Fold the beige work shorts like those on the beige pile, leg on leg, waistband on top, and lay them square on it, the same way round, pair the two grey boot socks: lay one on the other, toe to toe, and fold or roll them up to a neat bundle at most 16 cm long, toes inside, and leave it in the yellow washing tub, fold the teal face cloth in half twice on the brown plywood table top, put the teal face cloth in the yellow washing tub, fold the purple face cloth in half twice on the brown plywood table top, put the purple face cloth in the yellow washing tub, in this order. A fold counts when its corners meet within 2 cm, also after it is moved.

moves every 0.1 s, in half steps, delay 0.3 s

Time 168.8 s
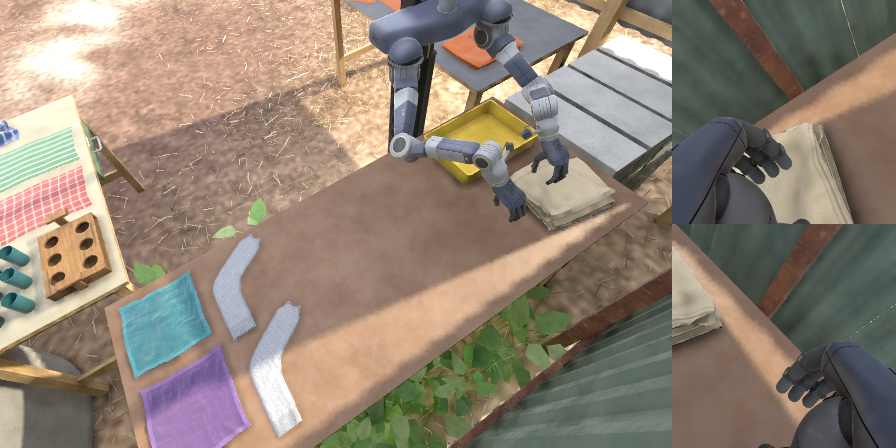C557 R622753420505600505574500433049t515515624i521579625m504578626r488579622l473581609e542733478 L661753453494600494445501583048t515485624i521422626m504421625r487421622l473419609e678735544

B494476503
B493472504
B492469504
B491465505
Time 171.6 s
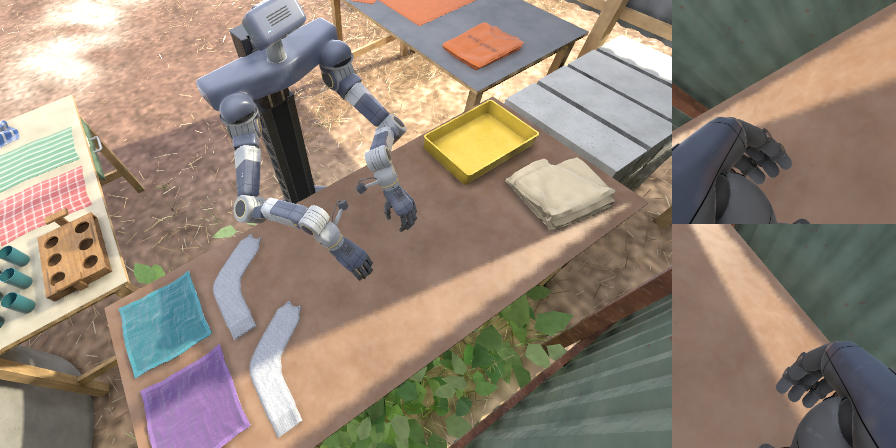C557 R491753373504600506583500444049t515515624i521579625m504578626r488579622l473581609e407733420 L525753411495600493433501574048t515485624i521422626m504421625r487421622l473419609e532735505

B483433509
B483434508
B484435508
B484437508
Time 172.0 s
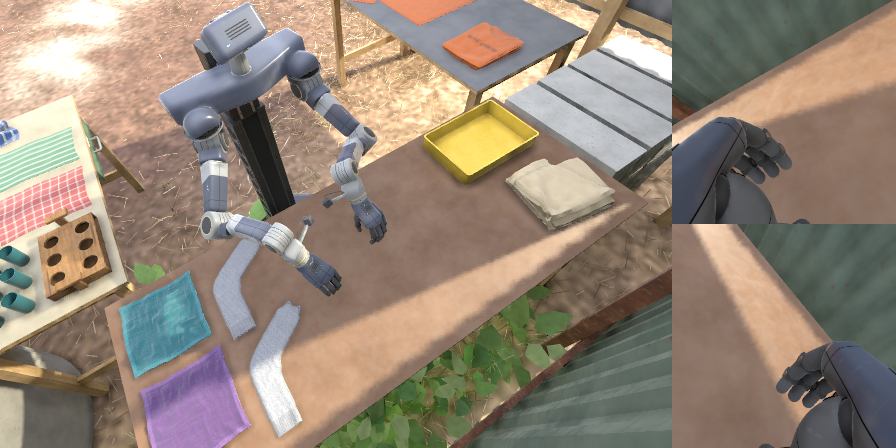C557 R464753360504600506585500447049t515515624i521579625m504578626r488579622l473581609e376733403 L497753399495600493431501572048t515485624i521422626m504421625r487421622l473419609e497735492

B485439508
B486442508
B486444508
B486447507
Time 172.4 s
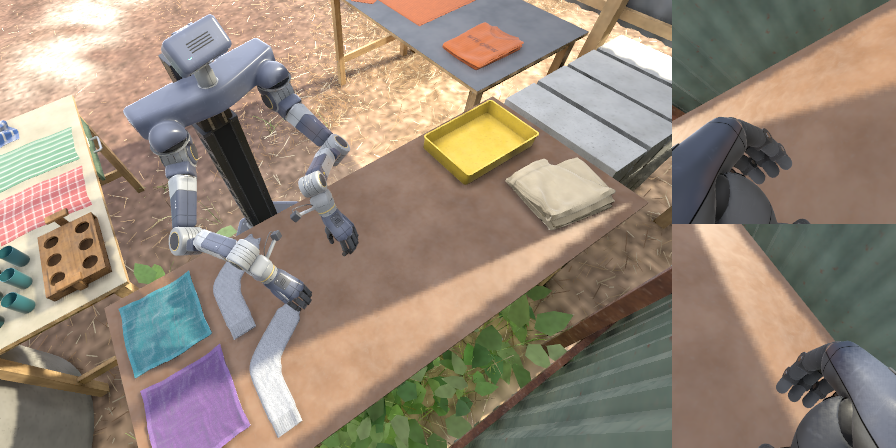C557 R442753349504600506586500449049t515515624i521579625m504578626r488579622l473581609e353733390 L474753389495600493429501571048t515485624i521422626m504421625r487421622l473419609e472735482

B487450507
B489453506
B489456506
B490460505
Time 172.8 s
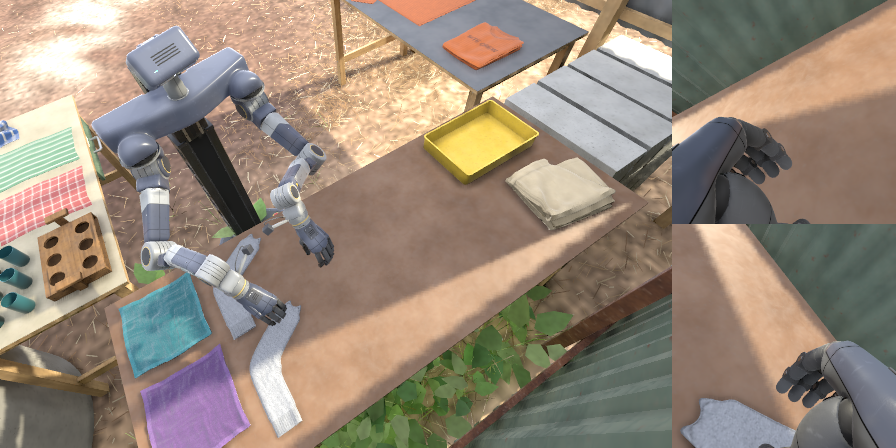C557 R424753340504600506587500451049t515515624i521579625m504578626r488579622l473581609e334733378 L455753380495600493428501569048t515485624i521422626m504421625r487421622l473419609e451735473

B491463505
B492466505
B492470504
B493474503
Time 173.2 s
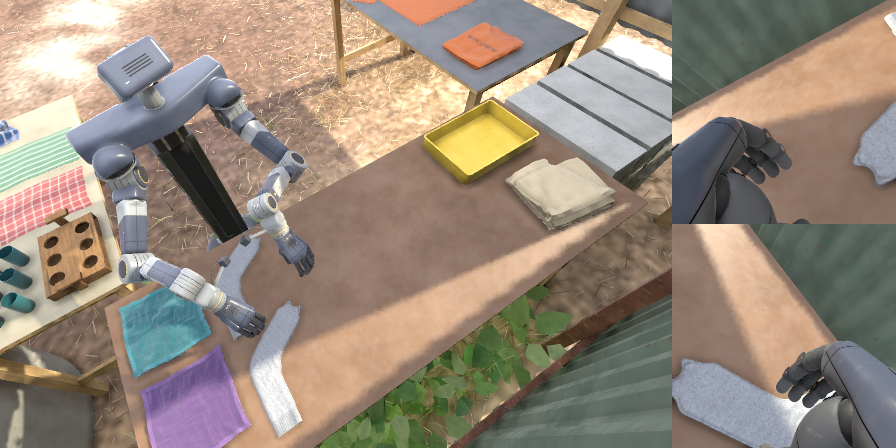C557 R411753332504600506588500453049t515515624i521579625m504578626r488579622l473581609e320733369 L441753373496600493426501568048t515485624i521422626m504421625r487421622l473419609e435735466

B494478503
B496482503
B497486502
B497490501
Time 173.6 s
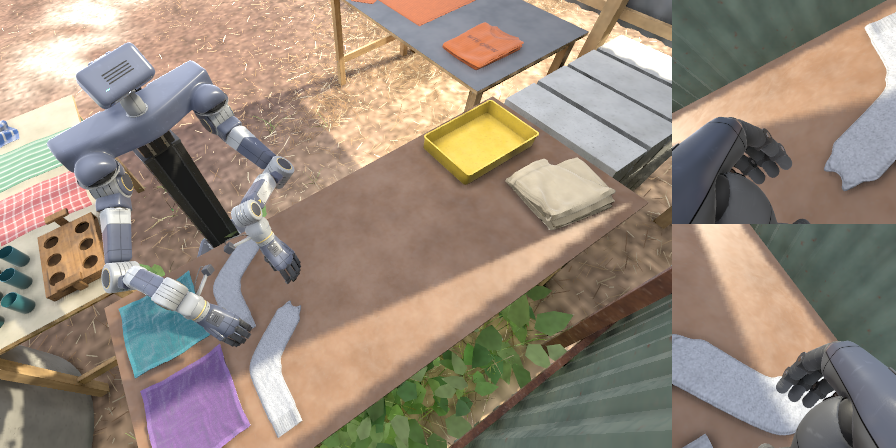C557 R402753327504600506588500453049t515515624i521579625m504578626r488579622l473581609e312733364 L432753369496600493426501567048t515485624i521422626m504421625r487421622l473419609e426735462

B498494501
hold
hold
hold
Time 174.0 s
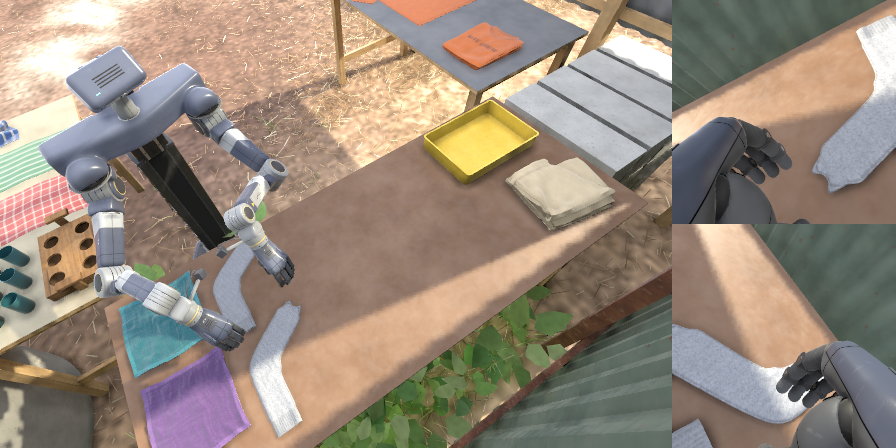C557 R398753325504600507589500454049t515515624i521579625m504578626r488579622l473581609e307733361 L428753366496600493425501566048t515485624i521422626m504421625r487421622l473419609e420735459

hold
hold
hold
E490500
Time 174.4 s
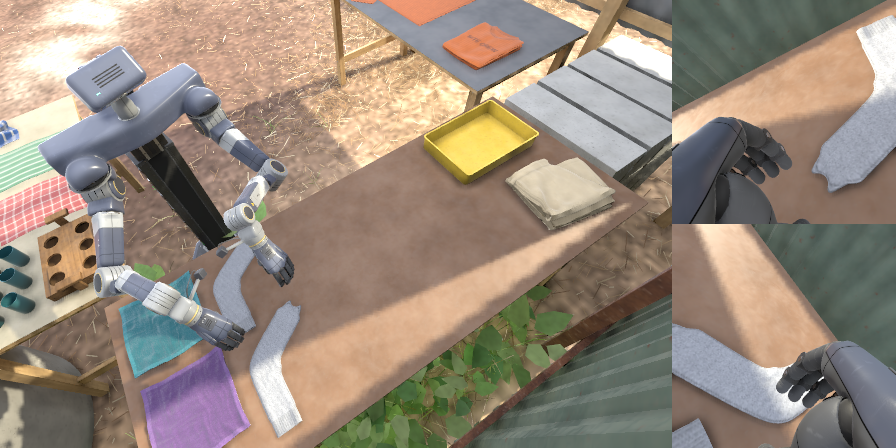C557 R399753325504600506589500454049t515515624i521579625m504578626r488579622l473581609e307733360 L428753366495600493425501566048t515485624i521422626m504421625r487421622l473419609e420735459

E465500
E434500
E413500
E412500
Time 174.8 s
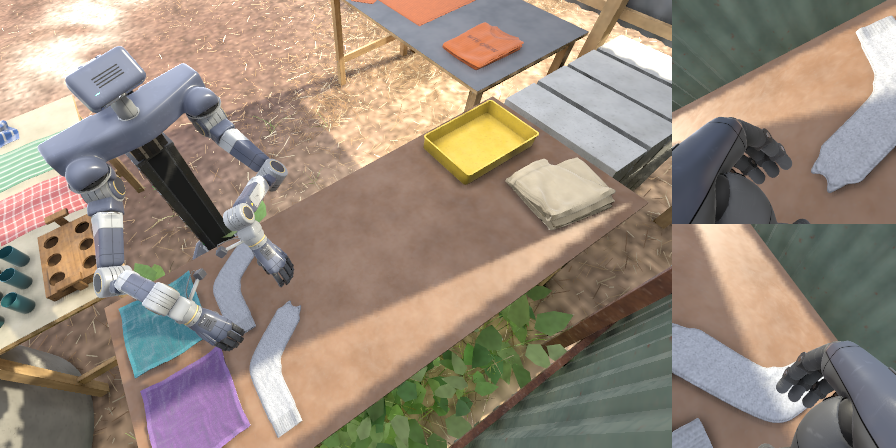C557 R398753325504600506589500454049t515515624i521579625m504578626r488579622l473581609e307733360 L428753366496600493425501566048t515485624i521422626m504421625r487421622l473419609e420735459

E434500
hold
hold
hold
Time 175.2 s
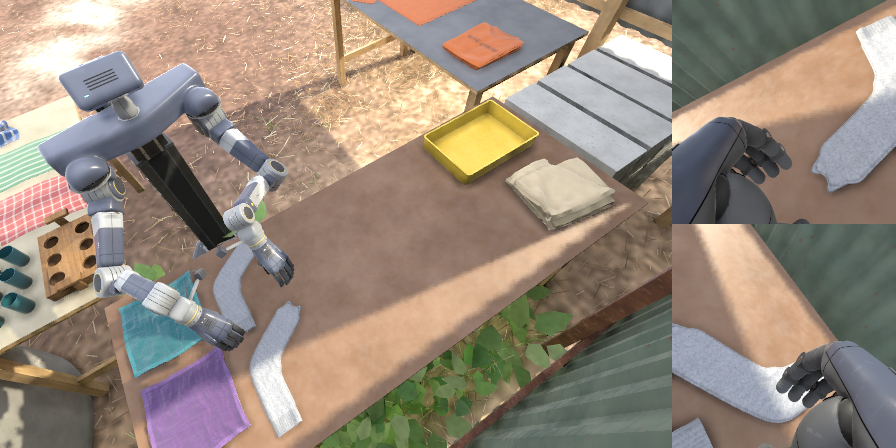C557 R398753325504600506589500454049t515515624i521579625m504578626r488579622l473581609e307733360 L428753366496600493425501566048t515485624i521422626m504421625r487421622l473419609e420735459

hold
hold
hold
hold
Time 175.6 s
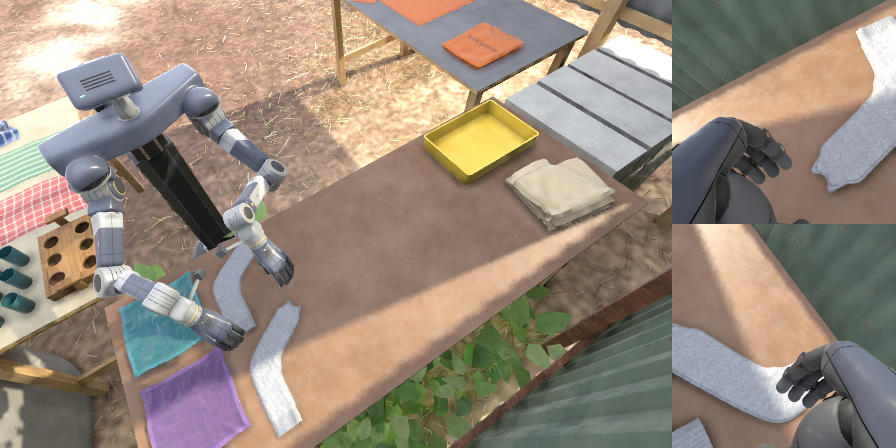C557 R398753325504600506589500454049t515515624i521579625m504578626r488579622l473581609e307733360 L428753366496600493425501566048t515485624i521422626m504421625r487421622l473419609e420735459

R504502500 L501502498
R509506496 L501508494
R516514490 L501516485500502500500
R523520485498500499500 L501522476
R525526481 L500526473498502499500
R525530481499500497500 L500530473498504499500
R524532483 L499534475498504499500
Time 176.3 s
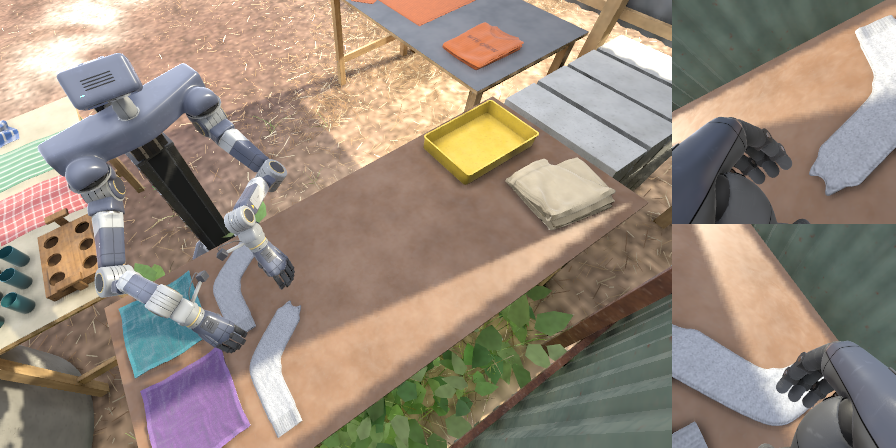C557 R401756323504600507589500454049t515515624i521579625m504578626r488579622l473581609e310732361 L428756363495600493426501567048t515485624i521422626m504421625r487421622l473419609e419735457

R523534485 L501534476
R520534487496500498500 L503534481498502499500
R514534489 L503534486498504499500
R511536492 L502536487
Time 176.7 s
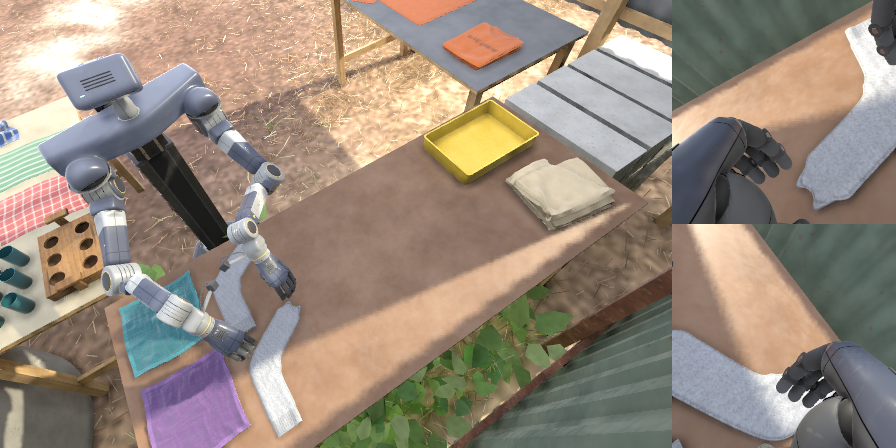C557 R406762319505600506589499454049t515515624i521579625m504578626r488579622l473581609e314732362 L428762358496600493427502569048t515485624i521422626m504421625r487421622l473419609e417736455

R510536494499500497500 L501536489498502499500
R507538495 L503536495498502499500
R504538496 L504538497
R504536497 L503536499
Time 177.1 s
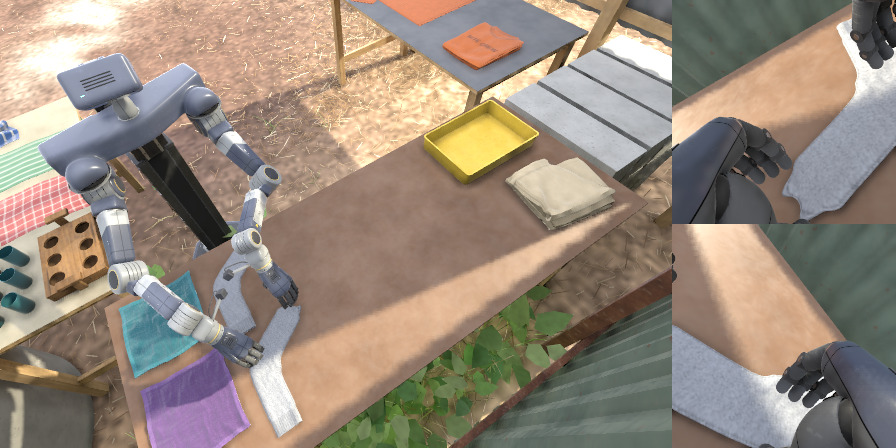C557 R410770316505600505589498454049t515515624i521579625m504578626r488579622l473581609e318733364 L429770354496600492429502570048t515485624i521422626m504421625r487421622l473419609e414737454

R502534501 L501532498
R499524502 L500524500
R499514502 L499514502
hold
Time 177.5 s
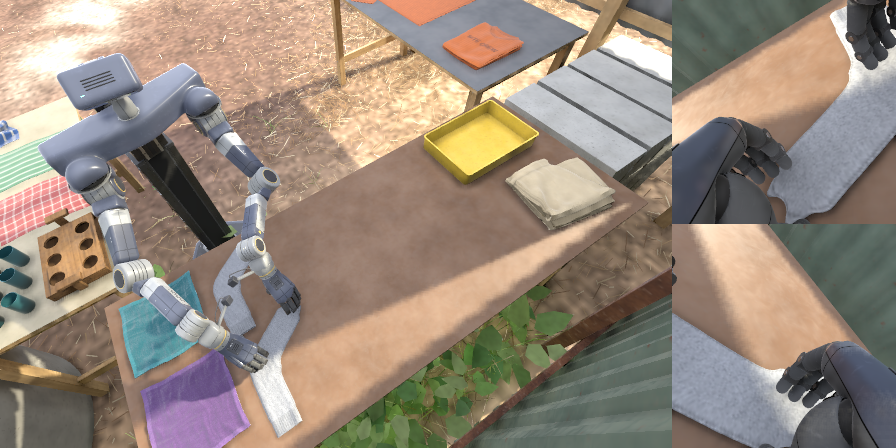C557 R411778314506600505589497454049t515515624i521579625m504578626r488579622l473581609e320735366 L430779352496600492429503571048t515485624i521422626m504421625r487421622l473419609e412740454

R498500504 L500500504
hold
hold
L499498502
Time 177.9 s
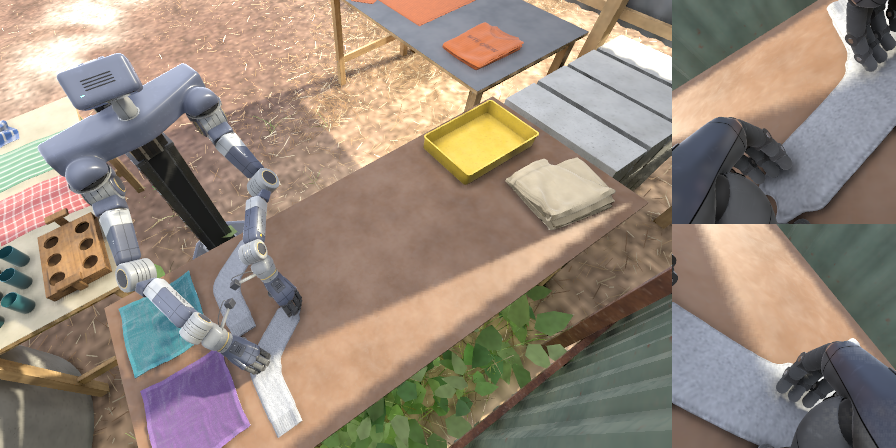C557 R412782314507600505589496454049t515515624i521579625m504578626r488579622l473581609e321736367 L430782352496600492429503571048t515485624i521422626m504421625r487421622l473419609e411741454

L499500502
R498500504 L499502502
R498502504 L499504502
L499504502
L500504504
R500500504 L500504504
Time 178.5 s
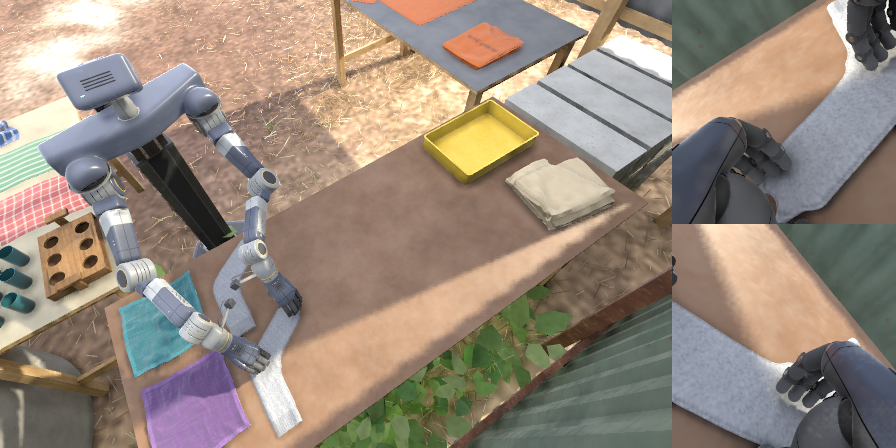C557 R411783314506600505589496454049t515515624i521579625m504578626r488579622l473581609e320736367 L430783352496600492429503571048t515485624i521422626m504421625r487421622l473419609e411741454

hold
R499500502 L499502502
R499500502
R498500504
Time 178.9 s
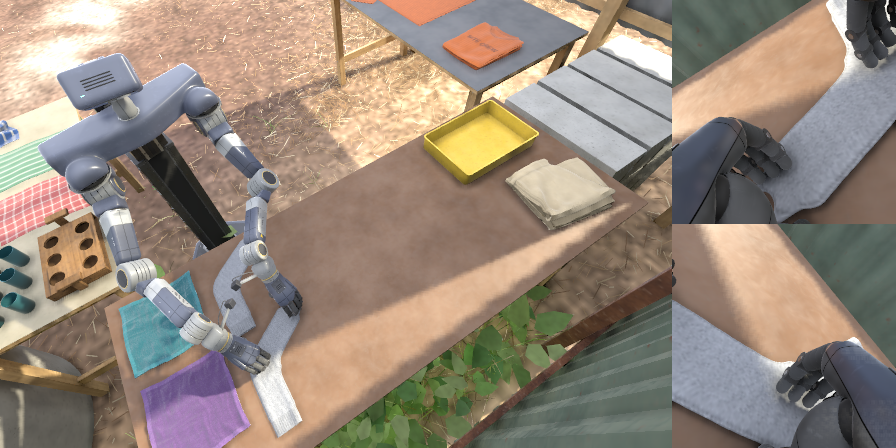C557 R411783314506600505589496454049t515515624i521579625m504578626r488579622l473581609e320737367 L430784352496600492429503571048t515485624i521422626m504421625r487421622l473419609e411742454

R498500504 L499500502
R498500504 L498502504
L498502504
R499500502 L501502503
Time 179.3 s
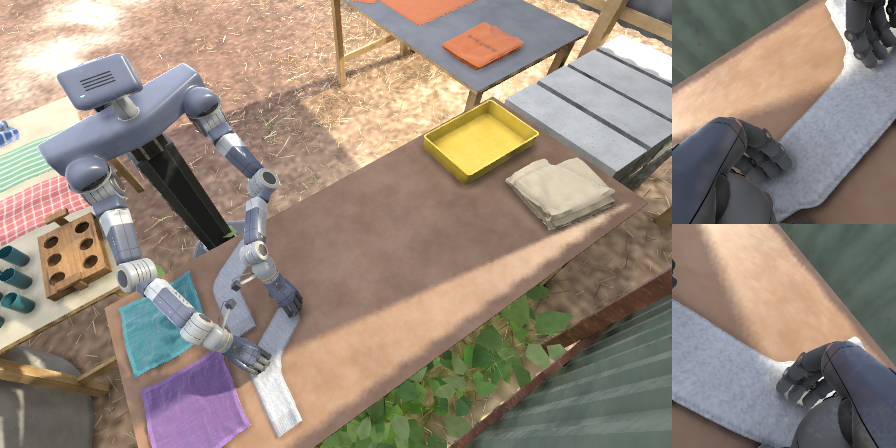C557 R411784314506600505589496454049t515515624i521579625m504578626r488579622l473581609e321737367 L430785352496600492429503571048t515485624i521422626m504421625r487421622l473419609e411742454

R499500502 L501504503m500501500
hold
hold
R501500503t500503500i500498500m500499500r500494500l500494500 Lt500497500i500502500r500507500l500506500
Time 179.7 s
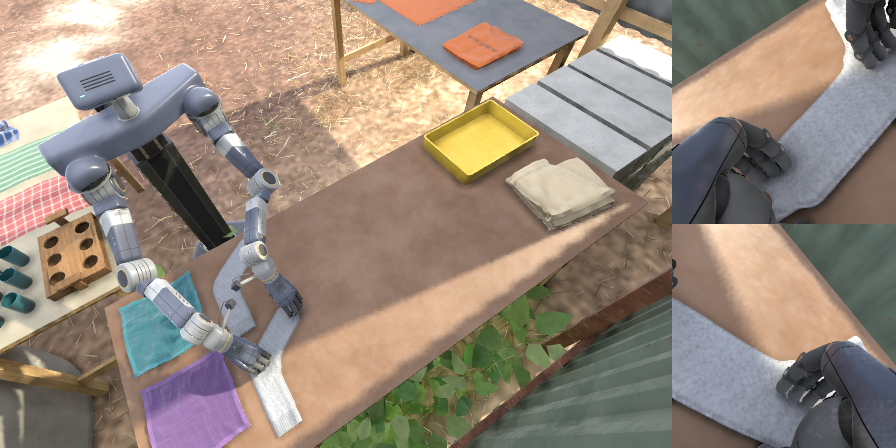C557 R411784314506600505589496454049t515515624i521579625m504578626r488579622l473581609e321737367 L430785352496600492429503571048t515485624i521422626m504421625r487421622l473419609e411742454

R501502503t501511498i500494499m500497499 L501504503t500489499i500506499m500503500
R502500501t500505500i500495500m500495500r500496500 L502504501t501479496i500511498m500505499l500505500
Rt500510499i500495500m500496500r500496500l500496500 L502504501t503467491i500518496m500510498r500503500l500503500
R502498501t499500501i500498500l500498500 L502504501t502474492i499515497m500510499r500504500l500504500
R502500501t500506499i500496499m500498499r500495500l500496500 L502502501i499511498m500509499r500506500l500506500
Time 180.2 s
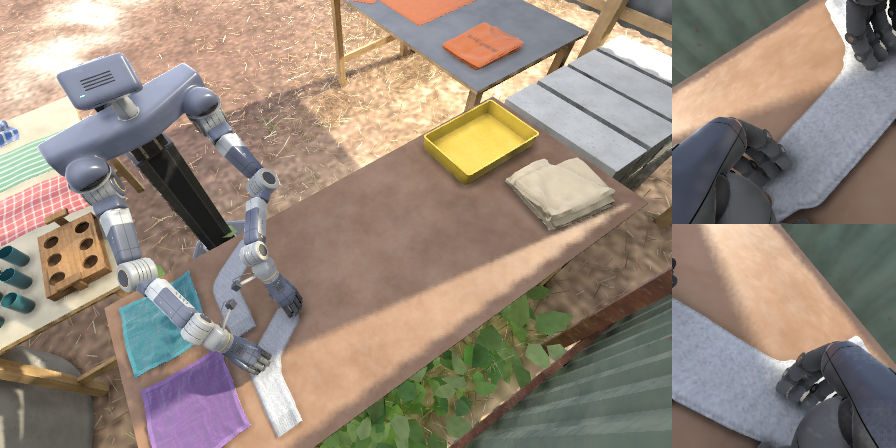C557 R412785314506600505589496454043t515519624i521576625m504577625r488575622l473577609e321737367 L430785352496600492429503571044t515482624i521424625m504422625r487426622l472424609e411742454

R502500501t502520494i500488497m500493498r500496500l500496500 L502502501t500495499i500507499m500508499r500507500l500507500
R502500501t504534486i499481495m500489497 Lt500501501i500505499m500505500r500506500l500507500
R502500501t504531486i499482495m500489497r500497500l500497500 L502504501t500501502r500505500l500506500
R502500501t502518492i500488496m500491498r500495500l500495500 L502504501t499504503i500503500m500502501r500504500l500504500
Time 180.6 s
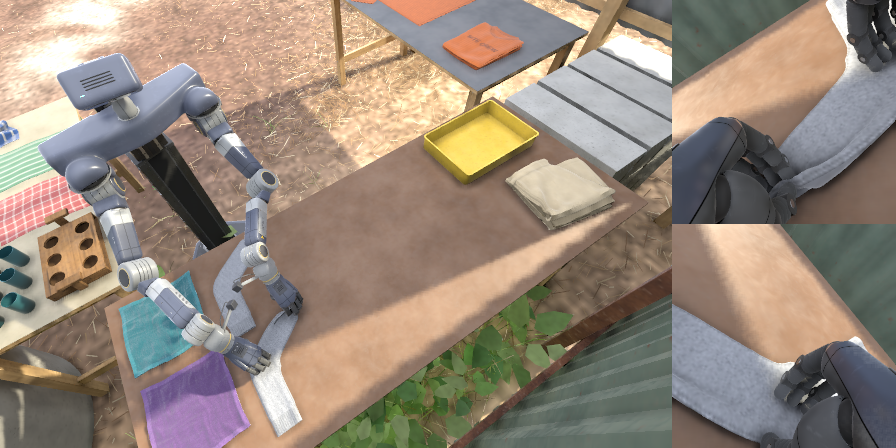C557 R412785314507600505589496454032t515525624i521571625m504573625r488570622l473573609e322736367 L431785351496600492429503571002t517453617i520439623m504433623r487431622l472429609e411741453

R502500501t501511496i500488496m500494499r500495500l500494500 L502504501t500498500i500505499m500502500r500503500l500503500
R502500501t501508497i500489497m500496500r500494500l500494500 L502506501m500502500r500503500l500503500
R503500504t500503500i500491498m500498501r500495500l500495500 Lt501489496i500508498m500504500r500503500
R501502503t498481509i500505503m500506504r500498500l500499500 L502506501
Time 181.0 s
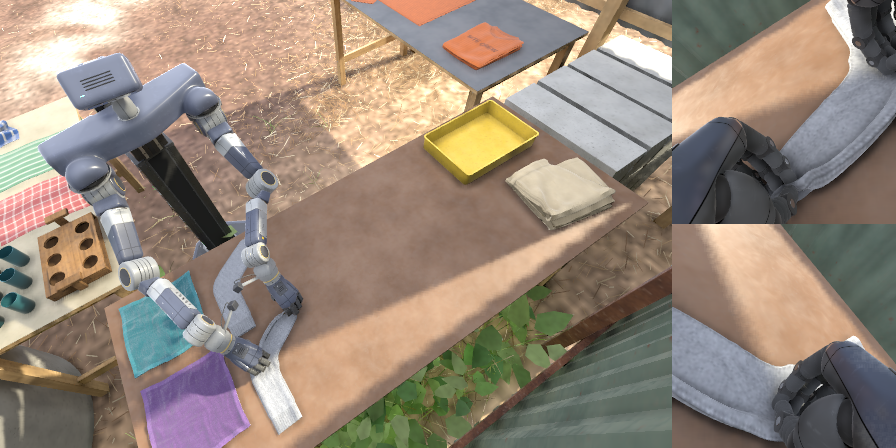C557 R413785313506600505589496454000t518552615i520558622m504561622r488565622l472568609e323735368 L431786350497600491429504571001t516456620i520442623m504438623r487439621l472437609e410741453

R502502501t499491506i500501501m500504503r500498500l500499500 Lt502479490i499514495m500506499l500502500
R502502501t498485506i500501501m500501502r500499500 L502506501t502477488i499515494m500507498r500502500l500503500
R502504501t499499502i500497500m500498501r500495500l500496500 Lt503475486i499517493m500507498
R502506501i500497501m500498502 L502508501t503474485i500519492m501508497r500502500
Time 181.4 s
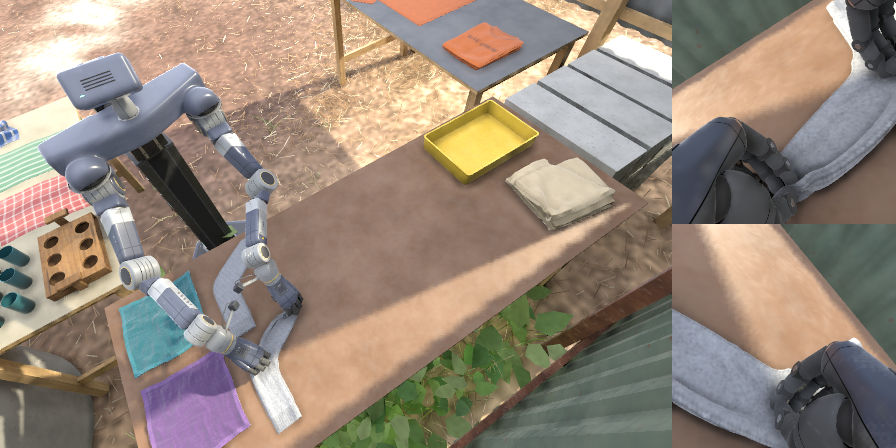C557 R414785313507600505589496454000t517550618i521558624m504558623r488560622l472561609e324735368 L432786350496600491429504571000t517457621i521443624m504441623r487442621l472440609e410740452

Ri500497500m500498501r500495500l500496500 L502508501t504473485r500502500l501502500
Rt500503501i500496501m500497501r500495500l500496500
R499506502t500504500i500495500m500496500r500495500l500496500 Lm500507498
Rt500505500i500494499m500496500r500495500l501495500 Lt501473485i493519492m500507498r500501501l500501500
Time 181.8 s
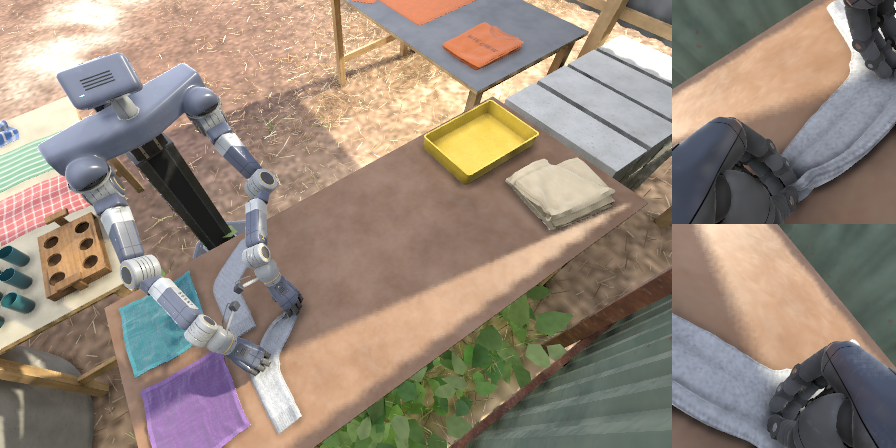C557 R414785313507600505589496454001t515541624i521557625m504557624r488556622l472559609e326734368 L432785349496600491429504571000t517456621i522442624m504443623r487445621l472443609e410740452

Rt500505499i500493498m500495500r500496500l501495500 Ll500501500
Rl500495500 Li494521492m500507498r500501500l500502500
R496506503m500495500l500497500 Li497522491m500508497r500501500
Rt501511496i499493498m500498499 L502508505t505474484i499524490
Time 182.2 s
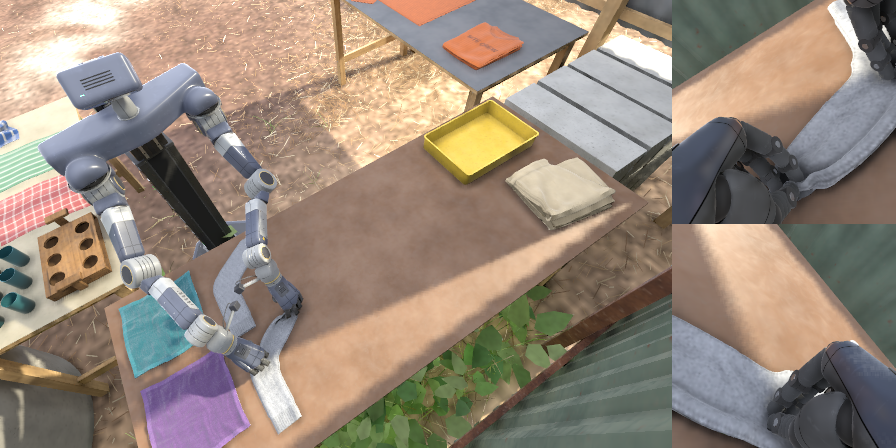C557 R415785312507600505589496454000t515543625i521553626m504552625r488549622l472553609e326733368 L432785349496600491429504571000t517453620i524442625m504445623r488447621l473445609e410740452

Rt502526489i498485494m500495497 Lt506473484m501508497r500501500l500501500
Rt505539478i497477489m500492494
Rt505539477i496476488m501491495 Li501525489r500501500l500501500
Lt505472484
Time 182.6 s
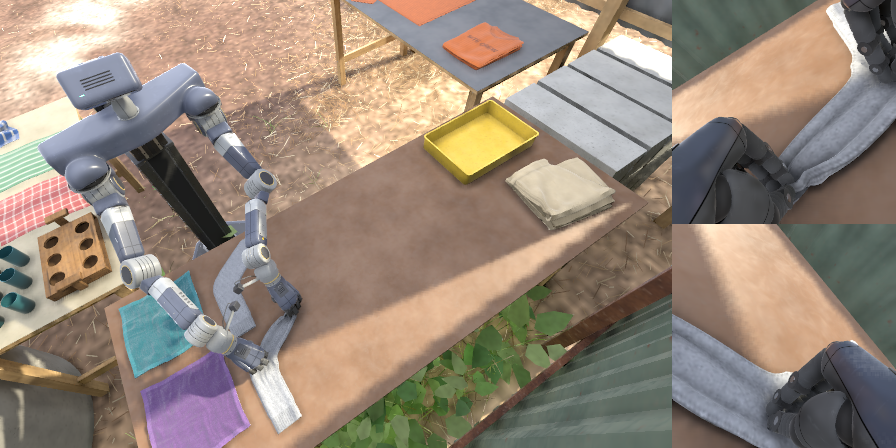C557 R415785312507600505589496454000t515544625i522552626m504549625r488547622l472549609e326733368 L432785349496600491429504571000t515453621i518441626m503446624r488448622l473446609e410740452

Rt506533480
R498504504 Lm501508496
Rt503534479 Lm501509496r500501500l500501500
Lt503472483
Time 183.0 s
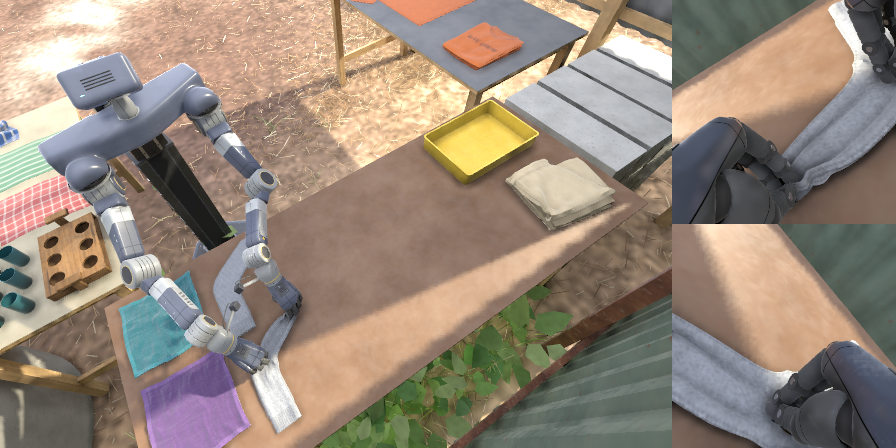C557 R415785312507600505589496454000t517550623i523554627m506548624r488547622l472549609e326734368 L432785349496600491429504571000t517453621i521441626m504446624r488449622l473447609e410740452

R499498502500500500500t503533480i495475488
R498494504t501522488i496482492m498496497r500503500l500503500
R497488505498500499500t499503497i497492496m498501499r500506500l499505500
R496484504t498486501i499504499m498511502r500509500l501508500
R495484502498500499500t500489501i502499498m500508502r500506500l499506500
R496488503t500484502i500506499m499510501r500508500l500509500
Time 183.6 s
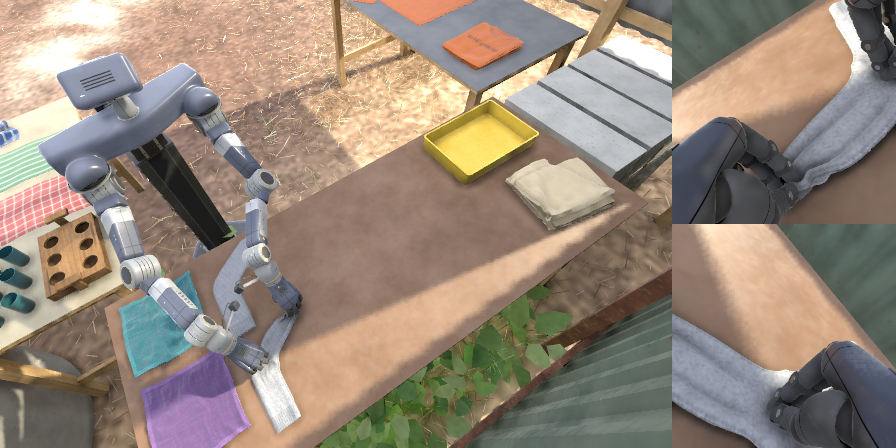C557 R414784313507600504589496454000t515549623i519556627m505547623r488550622l472551609e325734368 L432785349496600491429504571000t517453621i522441626m504447624r488450622l472448609e410740452

R497492505499500497500t499492501i500503500m499506501r500505500l500506500
R496492504497500496500t500491500i500507500m499509500r500508500l500509500
R494494504t500495500i500504500m500506501r500505500l500505500
R494492504499498497500t500493500i500506500m500507500r500507500l500506500
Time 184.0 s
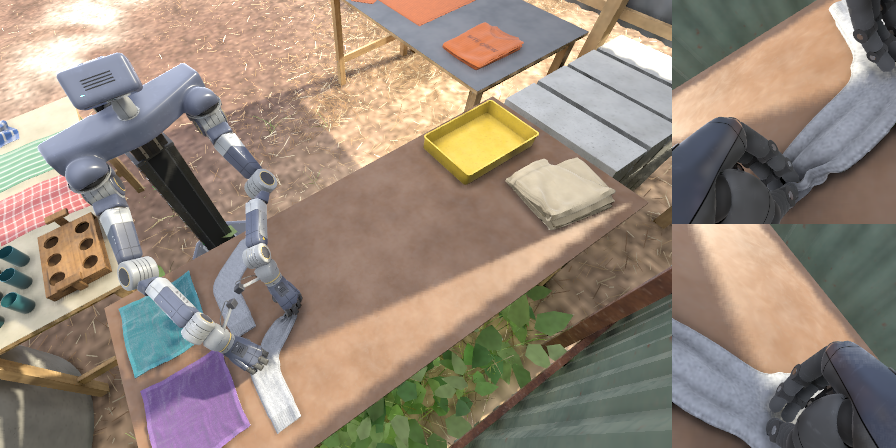C557 R414781313508600503589495454007t515536624i521559625m504557624r488558622l472560609e323734367 L432785349496600491429504571000t517453621i522441626m504446624r488450622l472448609e410740452

R493494505499498497500r500504500
R494496504497500496500t500494500i500506500m500506500r500505500l501505500
R494496504r500504500l500504500
R494494504498500499500t500495500i500505500m500505500r500505500l500505500
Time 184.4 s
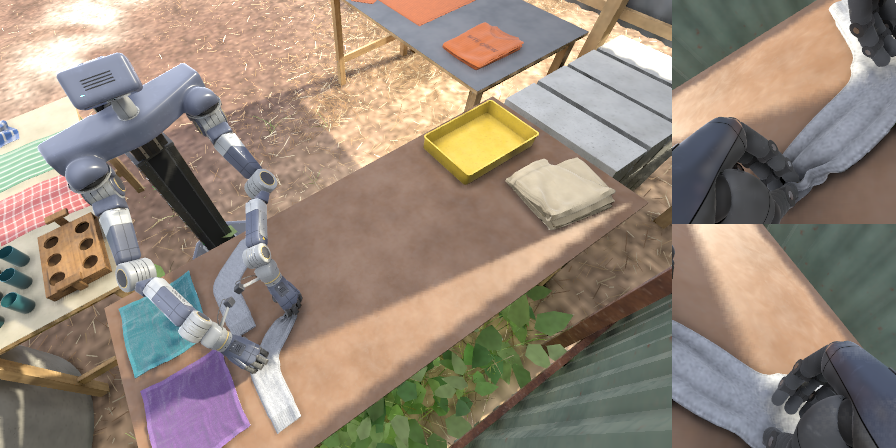C557 R413780313510599502589492455024t515527624i521566625m504566625r488567622l472568609e320737367 L432785349496600491429504571000t517453621i522441626m504446624r488450622l472448609e410740452

R493494505498500499500t500496500i500504500m500504500r500504500l500505500
R494496504497500496500t500495500i500505500m500505500r500505500l500505500
R494498504t500495500i500504500m500504500r500504500l500504500
R496498503499500497500t500495500i500504500m500504500r500504500l500504500
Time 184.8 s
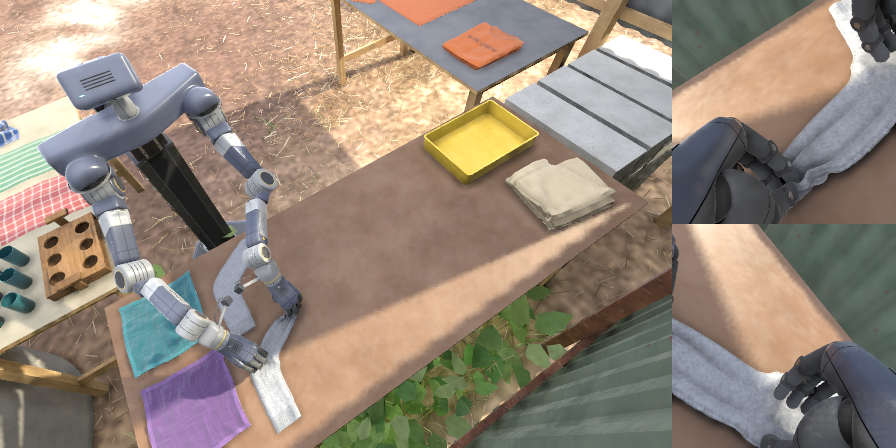C557 R411779314512599500589490455035t515522624i521572625m504572625r488573622l472574609e317739367 L432785349496600491429504571000t517453621i522441626m504446624r488450622l472448609e410740452

R496498503t500496500i500504500m500504500r500504500l500504500
R496498503498500499500t500497500l500503500
R498502504498500499500i500502500
R501508503
